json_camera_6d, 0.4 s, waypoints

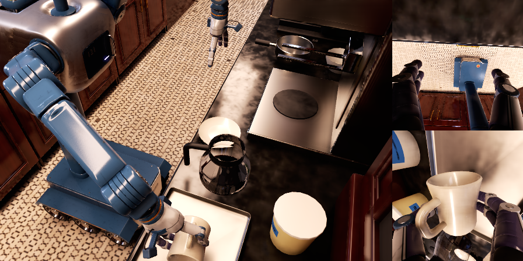R -21 258 729, 46 63 63, -87 17 46, 67, tips 0 -44 145, 12 40 147, -12 41 147. L 80 -297 1198, -1 69 72, -37 67 -65, 126, tips 0 75 145, 12 -74 147, -12 -74 147. Camera 785, 1 -69 -72
{"right": {"position": [-0.021, 0.258, 0.729], "rotation": [-0.185, 0.757, -0.627, -0.871, 0.170, 0.461], "gripper": 0.067, "thumb": [0.000, -0.044, 0.145], "index": [0.012, 0.040, 0.147], "middle": [-0.012, 0.041, 0.147]}, "left": {"position": [0.080, -0.297, 1.198], "rotation": [0.930, 0.272, -0.247, -0.367, 0.670, -0.645], "gripper": 0.126, "thumb": [0.000, 0.075, 0.145], "index": [0.012, -0.074, 0.147], "middle": [-0.012, -0.074, 0.147]}}

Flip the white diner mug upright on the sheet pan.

{"right": {"position": [-0.021, 0.241, 0.731], "rotation": [0.127, 0.657, -0.743, -0.809, 0.502, 0.305], "gripper": 0.052, "thumb": [0.000, -0.012, 0.138], "index": [0.012, 0.013, 0.142], "middle": [-0.012, 0.014, 0.141]}, "left": {"position": [0.080, -0.298, 1.198], "rotation": [0.930, 0.270, -0.248, -0.367, 0.670, -0.646], "gripper": 0.126, "thumb": [0.000, 0.075, 0.145], "index": [0.012, -0.074, 0.147], "middle": [-0.012, -0.074, 0.147]}}
